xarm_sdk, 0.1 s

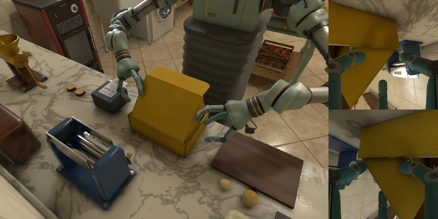R 519 -138 127, 41 71 -57, -69 65 31, 67, tips 0 -41 146, 34 20 146, -38 21 147. L 527 156 136, 42 -70 -58, 66 67 -34, 68, tips 0 43 147, 37 -22 147, -34 -21 146. Base. Camera 948 294 662, -57 -40 -72, -56 83 -3
right.set_servo_cartesian([519.5, -137.9, 127.4, 151.1, 49.3, -156.0])
right.set_gripper_position(399)
right.move_thumb(0.0, -41.0, 146.4)
right.move_index(34.1, 19.9, 145.9)
right.move_middle(-38.1, 20.9, 147.1)
left.set_servo_cartesian([526.9, 155.7, 136.3, -149.8, 48.1, 158.8])
left.set_gripper_position(407)
left.move_thumb(0.0, 43.1, 146.6)
left.move_index(37.2, -22.3, 146.9)
left.move_middle(-33.7, -20.5, 146.2)
base.move(0.0, 0.0, 0.0)

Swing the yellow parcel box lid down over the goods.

right.set_servo_cartesian([519.3, -137.9, 126.4, 151.0, 49.3, -156.1])
right.set_gripper_position(388)
right.move_thumb(0.0, -40.9, 146.4)
right.move_index(36.0, 20.9, 145.9)
right.move_middle(-33.1, 19.9, 146.1)
left.set_servo_cartesian([552.7, 165.7, 139.8, -138.9, 39.6, 169.8])
left.set_gripper_position(635)
left.move_thumb(0.0, 63.1, 146.6)
left.move_index(54.2, -31.3, 146.9)
left.move_middle(-54.7, -31.5, 146.2)
base.move(0.0, -0.1, 0.0)
